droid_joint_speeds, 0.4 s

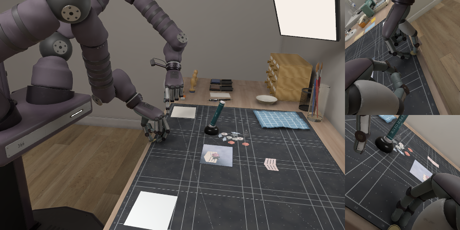R joints -25 63 18 123 -128 58 141, 455 197 17, 9 2 -100, 98 17 9, 15, tips 15 27 140, 23 57 141, 6 57 141, -9 33 70, -22 32 63. L joints 54 25 27 108 11 47 -109, 443 393 75, 0 0 -100, -34 94 0, 0, tips 32 -82 98, 22 -121 137, 5 -32 67, -9 -30 61, -22 -31 56. Torso joints 507. Camera 828 -732 509, -29 88 -37, 95 32 2

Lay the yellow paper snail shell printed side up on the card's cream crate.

[0.00, 0.00, 0.00, 0.01, 0.00, 0.01, 0.01, 1.00, 0.000, 0.017, 0.000, 0.001, -0.019, 0.001, 0.000, -0.017, 0.000, 0.000, 0.000, 0.000, 0.000, 0.000, 0.000, 0.00, 0.00, 0.00, 0.00, 0.00, 0.00, 0.00, 1.00, 0.000, 0.000, 0.000, 0.000, 0.000, 0.000, 0.000, 0.000, 0.000, 0.000, 0.000, 0.000, 0.000, 0.000, 0.000, 0.000]
